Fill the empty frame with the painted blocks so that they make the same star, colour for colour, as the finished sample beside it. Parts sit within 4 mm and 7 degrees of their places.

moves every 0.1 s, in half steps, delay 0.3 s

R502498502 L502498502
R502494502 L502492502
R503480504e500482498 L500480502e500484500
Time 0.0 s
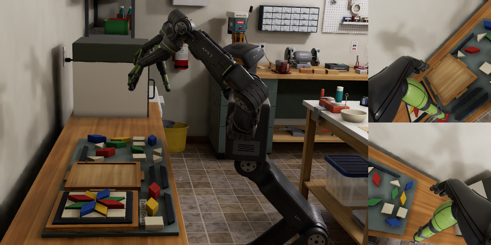C514 R469565733500600499401500512096t515488623i521606624m504606625r487607622l472604602e522551794 L474568634500600500599500487096t515512623i521394624m504394625r487393622l472396602e554567612

R503464504e500464498 L501462504e500466498
R501450504e501454496 L501450504e500454500
R501448504e502454491 L503448504e498454502
R502452502e501458494 L502452502e500458500
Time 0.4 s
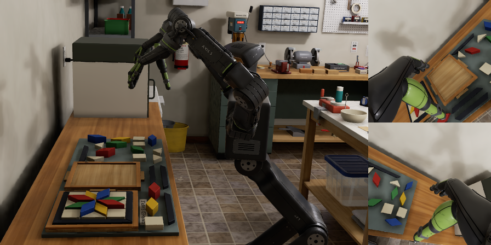C514 R469562733500600499401500512096t515488623i521606624m504606625r487607622l472604602e522549794 L474565633500600501599500487096t515512623i521394624m504394625r487393622l472396602e554565612

R502456502e499458496 L502454502e500458500
R502458502e500458498 L502456502e500460498
R502466502e496460503 L503464504e501466494
R503482504e497474505 L503482504e502482491
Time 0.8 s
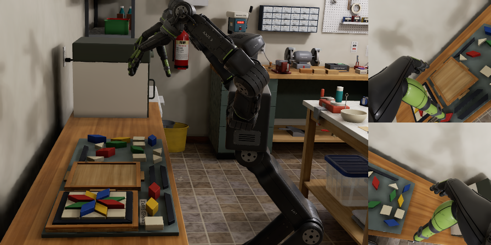C514 R469553733500600499401500512096t515488623i521606624m504606625r487607622l472604602e522540793 L474556634500600500599500487096t515512623i521394624m504394625r487393622l472396602e554555613

hold
hold
hold
hold
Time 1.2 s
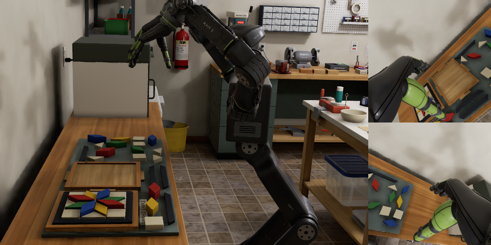C514 R469546733500600499401500512096t515488623i521606624m504606625r487607622l472604602e522532794 L474549634500600500599500487096t515512623i521394624m504394625r487393622l472396602e554548612

hold
Li499500500m500504500
Li498500500m500524497r500516501l500505502
Li496500500m501550480r500543492l502529507
Li495500500m502554456r502561465l506557491
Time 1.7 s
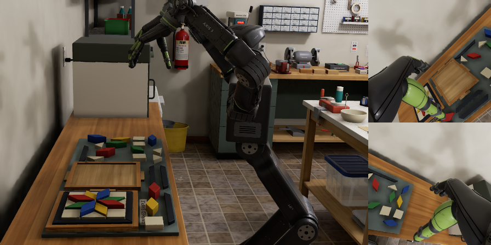C514 R469546733500600499401500512096t515488623i521606624m504606625r487607622l472604602e522532794 L474549633500600500599500487096t515512623i521394624m504394625r487393622l472396602e554548612

Lm502532457r503546448l507557463
Lm501511475l504531455
Ll500507469
Lm500501495l500500490
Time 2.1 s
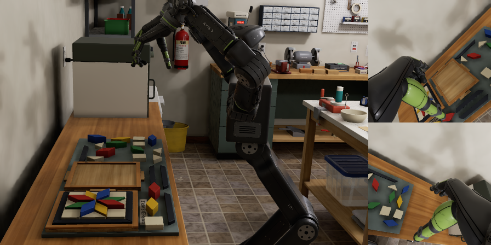C514 R469546733500600499401500512096t515488623i521606624m504606625r487607622l472604602e522532794 L474549634500600500599500487077t515512623i517394624m505446603r488440610l474430608e554548612

R503498504 Lt500497501i500503501r500499496l501499495
R511504516 Lt500488501i500512501
R523512532500498500500e512498540 Lt500489501i500512501
R539524559500496500500e528496574 Lt500489500i500510496r500500499
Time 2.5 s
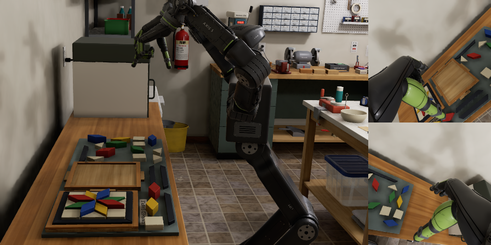C514 R469546733500600499401500512096t515488623i521606624m504606625r487607622l472604602e522532794 L474549634500600500599500487071t515512623i515396624m506456577r490460570l478462562e554548612

R553532581500494500500e533504599 Lt500491495i500510488
R563540597500492500500e534520615 Lt500489489i501512483
R569544606500492500500e539536619 Lt501488484i501510487
R571548608500490498500e547548617 Lt501490487i501510494
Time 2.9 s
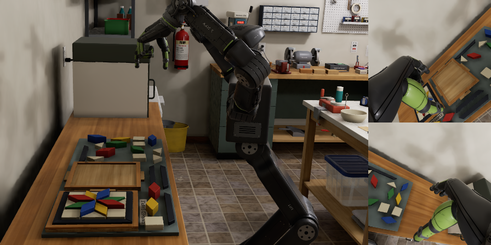C514 R473550739499600500401500511096t515488623i521606624m504606625r487607622l472604602e525531803 L474549633500600501599500487052t515500624i515410625m506456574r490460566l479461559e554548612

R573548605500488498500e554556613 Lt501488492i501510498
R573548607502488498500e563564607 Lt500490497i501511499
R571548608502488498500e570574600 Lt501489499i501505500
R571548608500488498500e578586592 Li501504500
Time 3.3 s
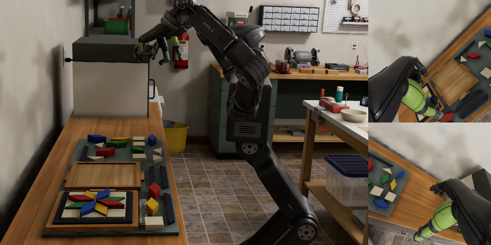C514 R487559761499600499400499505096t515488623i521606624m504606625r487607622l472604602e534539829 L474549634500600500599500487029t517484609i516425608m506456574r490460566l479461559e554548612

R571546608500488498500e588594582 Lt500503500i501503499r500500499
R572548610502490500500e598602570 Lt500505500i500502500r499500500
R569546608502490500500 Lt500499500r499500500
R565542599500492498500 Lt500497500
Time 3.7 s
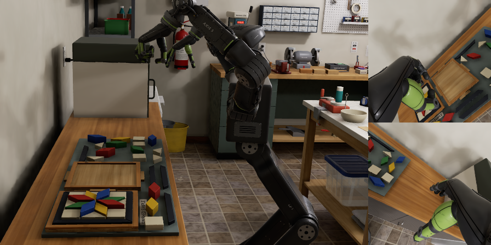C514 R502570784499600499400499496096t515488623i521606624m504606625r487607622l472604602e549555852 L474549634500600501599500487011t517472606i518435608m506456574r490460566l479461559e554548612

R557538588500494498500 Lt500495500
R542530567 Lt501495498i501505498m500500499r501500499
R527520543502498500500 Lt500499500i499500500m500500501r501500500
R513510522 L498500498t500500501i500499500m500500501
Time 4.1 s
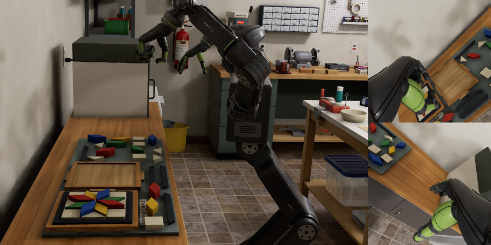C514 R517581807499600499401499488096t515488623i521606624m504606625r487607622l472604602e570578864 L475549634500600500599500487012t517473607i518436608m506456574r489460566l479461559e554548612

Lt500501501
R498498500500500498500 Li500499500
hold
hold
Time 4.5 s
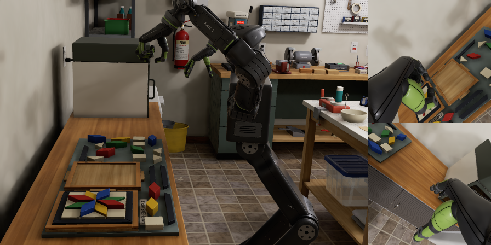C514 R524586818499600500401499486096t515488623i521606624m504606625r487607622l472604602e581590865 L475549634500600500599500487008t517470606i518437607m506457574r490460566l479461559e554548612

B497499492
B492497476
B485496457
B481495446
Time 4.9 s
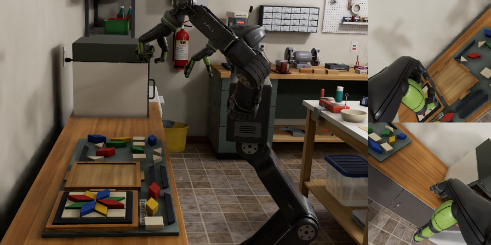C514 R523586818500600500401500486096t515488623i521606624m504606625r487607622l472604602e581590865 L475549634500600500599500487009t518470607i518436608m506456575r490460566l479461559e554548612

B480494444
B483495452
B488497467
B495499485
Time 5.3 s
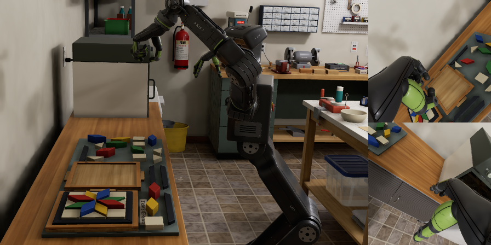C514 R538586824500600500400500497096t515488623i521606624m504606625r487607622l472604602e601589864 L469549646500600500597500476009t518470607i518436608m506456575r490460566l479461559e547548615

hold
hold
hold
hold
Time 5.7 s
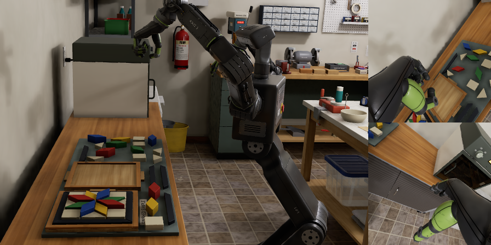C514 R556586828499600499400499508096t515488623i521606624m504606625r487607622l472604602e621590862 L469549659499600500594501466009t518470607i518436608m506456575r490460566l479461559e540548620

hold
hold
hold
hold
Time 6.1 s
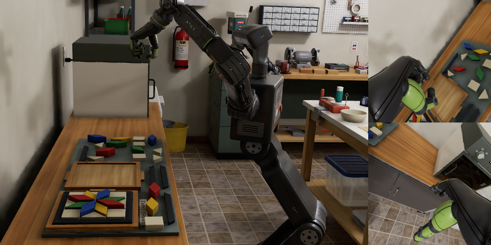C514 R554586828500600500400500508096t515488623i521606624m504606625r487607622l472604602e620589862 L467549658500600500594500467009t518470607i518436608m506456575r490460566l479461559e540548620

hold
hold
L500502498500498500500
L498506492498496500500
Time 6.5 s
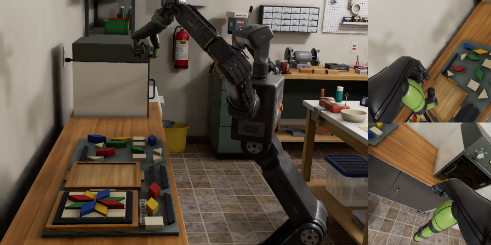C514 R554586828500600500400500508096t515488623i521606624m504606625r487607622l472604602e620589862 L468549658500600500594500467009t518470607i518436608m506456575r490460566l479461559e540548620

L497512486496492501500e514500497
L496518482494490501500e520498496
L496524478492488502500e523500493
L494530471493484504500e525504491
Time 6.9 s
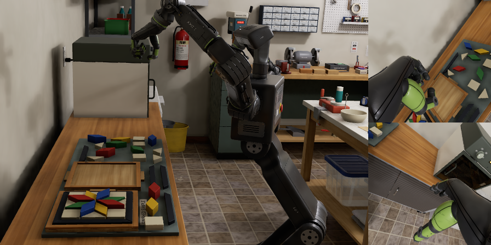C514 R554586828500600500400500508096t515488623i521606624m504606625r487607622l472604602e620589862 L467550658500600500595500468009t518470607i518436608m506456575r490460566l479461559e540549619

L497538464493482504500e531506490
L498544460492482502500e534508489
L501550457492482502500e536510488
L503556454492482502500e538514488
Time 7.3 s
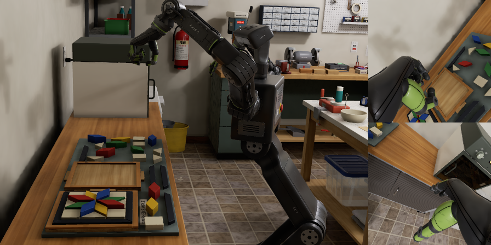C514 R554586828500600500400500508096t515488623i521606624m504606625r487607622l472604602e620589862 L466555652498600495597501477009t518470607i518436608m506456575r490460566l479461559e545549618

L507562454494482501500e540516488
L509568455496484501500e542518485
L511572457496484501500e542522485
L515576462498486500500e540526486
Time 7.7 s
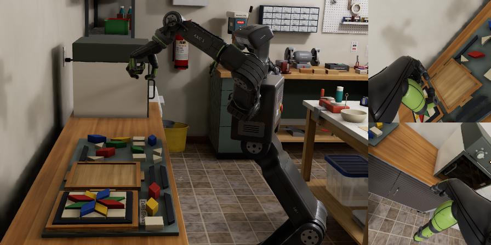C514 R554586828500600500400500508096t515488623i521606624m504606625r487607622l472604602e620590862 L466566643498599489600501491009t518470607i518436608m506456575r490460566l479461559e553551616

L518580470502488500500e540528488
L520580478504492499500e538530488
L521578485504494499500e534532489
L521574494506494499500e531532490
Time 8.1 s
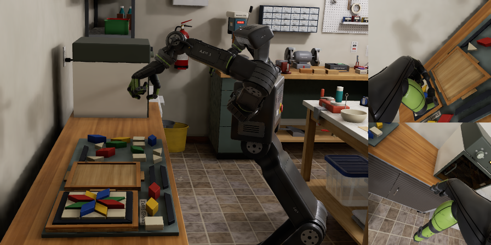C514 R554586828500600500400500508096t515488623i521606624m504606625r487607622l472604602e620589862 L469582633499599487600502502009t518470607i518436608m506456575r490460566l479461559e561556612

L520570500508496498500e527530490
L520564506508498498500e525530491
L519556510508500500500e522526496
L515548511506500499500e517524494
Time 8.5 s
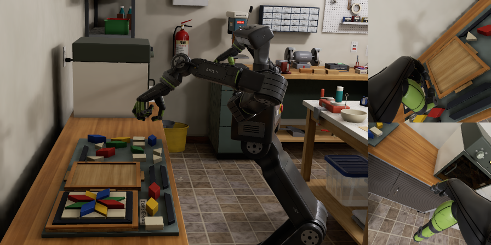C514 R554586828500600500400500508096t515488623i521606624m504606625r487607622l472604602e620590862 L474599630499600491600501508009t518470607i518436608m506456575r490460566l479461559e569563610

L513536512506500499500e511520496
L509526512e507516496
L504518509504500499500
hold
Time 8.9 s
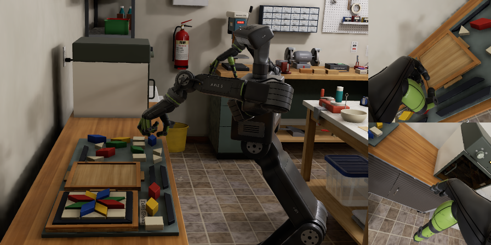C514 R554586828500600500400500508096t515488623i521606624m504606625r487607622l472604602e620589862 L478612631500600497600500509009t518470607i518436608m506456575r490460566l479461559e574569609

hold
hold
hold
hold
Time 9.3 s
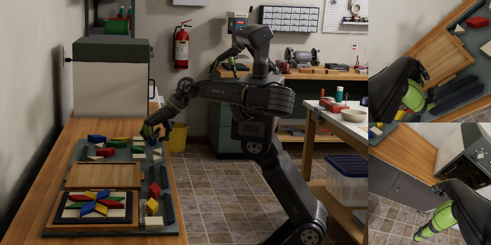C514 R554586828500600500400500508096t515488623i521606624m504606625r487607622l472604602e620589862 L480616633500600500600500509009t518470607i518436608m506456575r490460566l479461559e575571608

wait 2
L496514503
L494532501
L494552501500502500500
L494568501
L496572501
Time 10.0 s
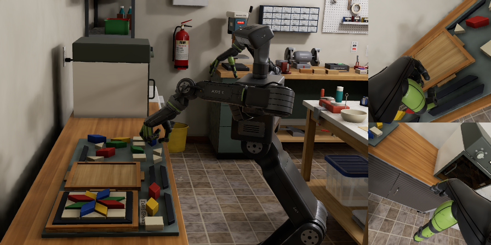C514 R554586828500600500400500508096t515488623i521606624m504606625r487607622l472604602e620589862 L479618634500600500600500509009t518470607i518436608m506456575r490460566l479461559e574571608

L496568501
L498552502
L498534502
L498514502
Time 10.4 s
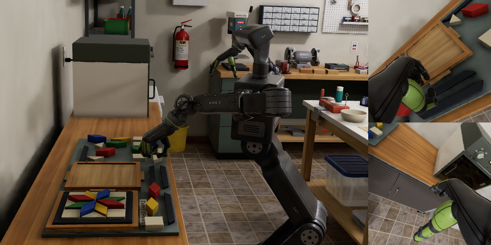C514 R554586828500600500400500508096t515488623i521606624m504606625r487607622l472604602e620589862 L478631633500600500600500508009t518470607i518436608m506456575r490460566l479461559e573572608

L500504500
L500500500
hold
L498500500
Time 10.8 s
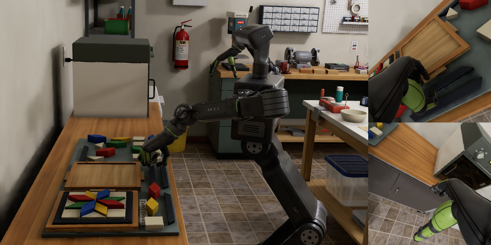C514 R554586828500600500400500508096t515488623i521606624m504606625r487607622l472604602e620589862 L478639634500600500600500508009t518470607i518436608m506456575r490460566l479461559e571573607

L496510499
L493520495498498500500
L495528497
L498530500
L498524502
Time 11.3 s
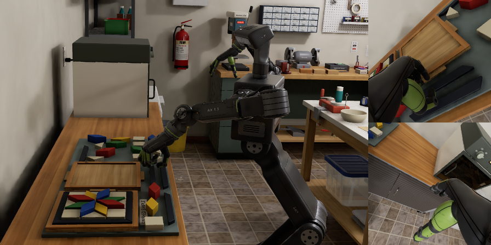C514 R554586828500600500400500508096t515488623i521606624m504606625r487607622l472604602e620589862 L478640633500600500600500508009t518470607i518436608m506456575r490460566l479461559e571573607

L498514500
L500506500
hold
hold
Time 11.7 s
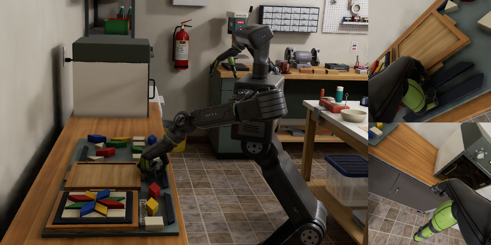C514 R554586828500600500400500508096t515488623i521606624m504606625r487607622l472604602e620589862 L478646633500600499600500509009t518470607i518436608m506456575r490460566l479461559e568574606

hold
Lt500495500i500505501
L498500500
Li501505500
Lt500499498i500502498m500500499
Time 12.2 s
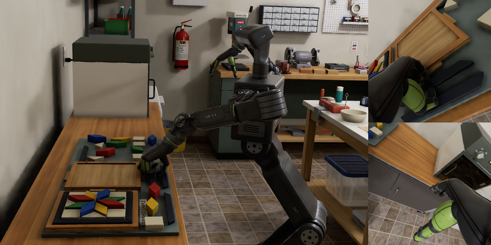C514 R554586828500600500400500508096t515488623i521606624m504606625r487607622l472604602e620589862 L478647633500600499600500509009t518470607i518436608m506456575r490460566l479461559e568574606

Lt500498497i501504497m500500497r500500497l500500498
hold
Lt501496498m500500497r500500497l500500497
Lt500497499m500500497r500500497
L498498502m500500497l501499498
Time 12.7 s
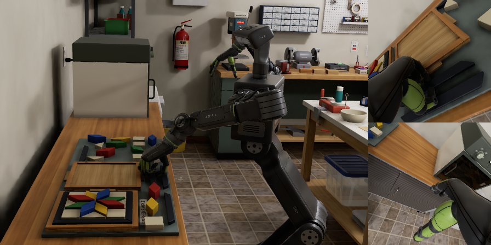C514 R554586828500600500400500508096t515488623i521606624m504606625r487607622l472604602e620589862 L478647633500600499600500509006t518469606i518439608m506456572r490460564l479461558e568574606

L498494502
L498486500t500496498m500500497r499499498l500499498
L498476500e508502500
L484468501
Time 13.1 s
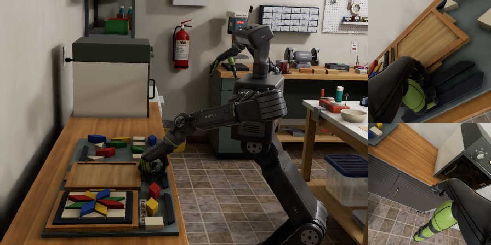C514 R554586828500600500400500508096t515488623i521606624m504606625r487607622l472604602e620589862 L478647633500600499600500509006t518469607i518439608m506456569r491460561l479460555e568574606

L464460501
L443468502
L429486502502500500500
L433502504
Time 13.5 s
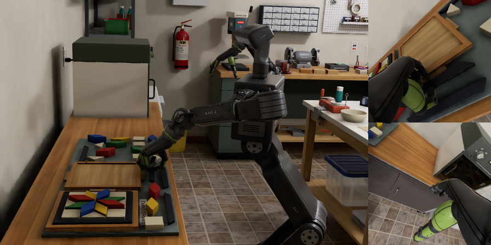C514 R554586828500600500400500508096t515488623i521606624m504606625r487607622l472604602e620589862 L475641633500600499600500509006t518469607i518439608m506456566r490459560l478459554e569574606

L454510503500502500500
L476510503
hold
hold
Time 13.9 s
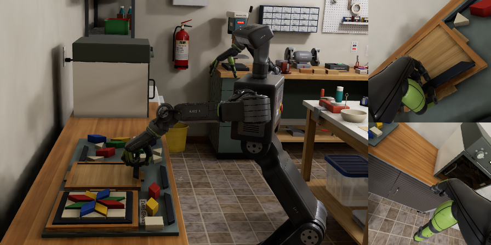C514 R554586828500600500400500508096t515488623i521606624m504606625r487607622l472604602e620589862 L462639633500600500600500508006t518469607i518439608m506456566r490459559l478459554e557578605

hold
hold
L500502498502496500500
L500506498504494497500
